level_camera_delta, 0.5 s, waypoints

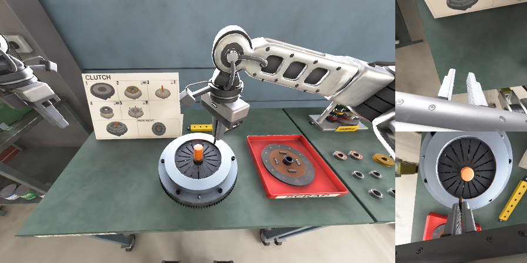R 57 269 258, 0 100 0, -53 0 84, 5. L -418 260 299, 1 100 0, 94 -1 -35, 24. Base. Head 0 45. Camera 493, 0 71 71, 100 0 0

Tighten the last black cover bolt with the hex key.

R561508506500379500495 B500500500
